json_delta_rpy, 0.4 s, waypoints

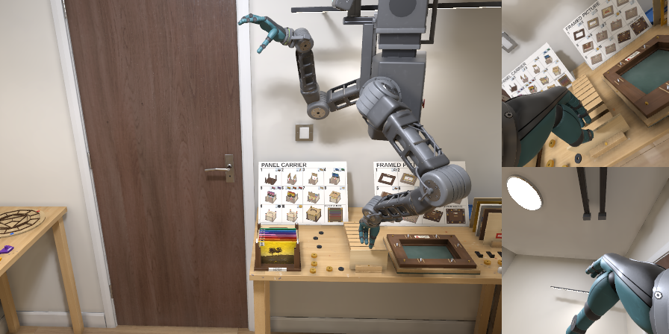R 503 92 879, 53 77 -34, 48 6 88, 96, tips 15 -12 123, 21 106 124, 4 106 125, -13 107 122. L 42 101 120, 1 0 -100, -29 96 -1, 12, tips 15 -33 124, 21 -60 126, 4 -61 125, -13 -61 121. Base. Camera -78 1636 992, 34 -87 -35, -94 -35 -3

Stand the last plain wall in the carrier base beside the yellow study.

{"right": {"thumb": {"thumb_x": -0.1, "thumb_y": 0.1, "thumb_z": 0.0}}, "left": {"position": {"x": 1.2, "y": 0.7, "z": -26.6}, "rotation": {"roll": 0.5, "pitch": 0.1, "yaw": 0.0}, "thumb": {"thumb_x": -0.2, "thumb_y": 0.0, "thumb_z": 0.0}, "index": {"index_x": 0.0, "index_y": 0.1, "index_z": 0.0}, "middle": {"middle_x": 0.0, "middle_y": -0.1, "middle_z": 0.0}}}
